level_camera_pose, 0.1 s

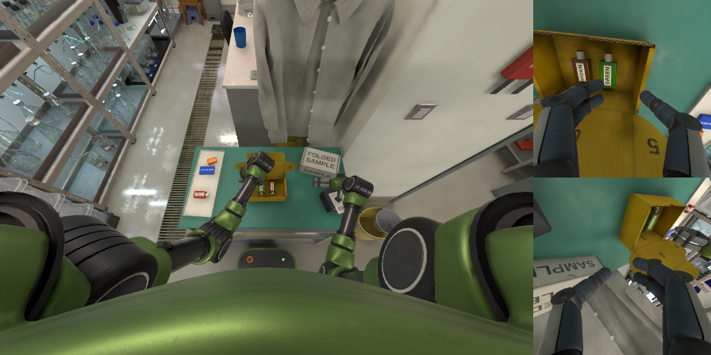R 253 796 381, -65 65 40, -76 -55 -34, 30, tips 0 -24 146, 12 23 147, -12 23 147. L -72 842 396, 6 99 9, -100 7 -2, 50, tips 0 34 145, 12 -33 147, -12 -33 146. Base. Head 0 63. Camera 967, 0 89 45, 100 0 0
R563699345435565540424445466030t500500500i500500500m500500500 L482711349506599509400507498050t500500500i500500500m500500500 B500500500 E500500

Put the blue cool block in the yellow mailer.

L465710351505599510400505498050
